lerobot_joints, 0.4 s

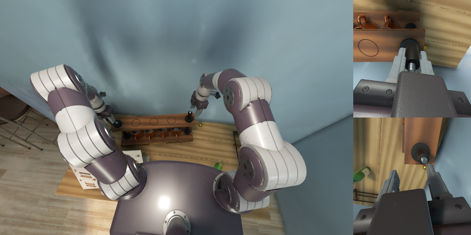R joints -13 13 50 68 12 49 -108, 465 -57 358, -3 15 -99, 92 40 3, 54. L joints 38 23 33 88 -1 36 141, 377 441 318, 0 0 -100, 2 100 0, 26. Torso joints 890. Base. Camera 13 8 973, 54 5 -84, 9 -100 0
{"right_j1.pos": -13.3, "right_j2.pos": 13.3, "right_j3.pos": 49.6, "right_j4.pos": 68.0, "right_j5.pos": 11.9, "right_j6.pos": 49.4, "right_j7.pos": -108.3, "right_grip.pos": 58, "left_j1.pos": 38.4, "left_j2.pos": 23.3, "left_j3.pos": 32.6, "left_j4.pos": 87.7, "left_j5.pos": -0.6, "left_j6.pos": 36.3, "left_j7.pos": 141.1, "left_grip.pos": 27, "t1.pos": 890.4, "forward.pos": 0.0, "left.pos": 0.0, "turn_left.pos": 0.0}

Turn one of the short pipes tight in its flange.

{"right_j1.pos": -18.2, "right_j2.pos": 21.8, "right_j3.pos": 42.9, "right_j4.pos": 65.5, "right_j5.pos": 4.0, "right_j6.pos": 49.1, "right_j7.pos": -133.2, "right_grip.pos": 58, "left_j1.pos": 38.5, "left_j2.pos": 21.7, "left_j3.pos": 35.8, "left_j4.pos": 85.5, "left_j5.pos": -0.6, "left_j6.pos": 36.9, "left_j7.pos": 141.0, "left_grip.pos": 14, "t1.pos": 892.0, "forward.pos": 0.1, "left.pos": 0.1, "turn_left.pos": 0.0}
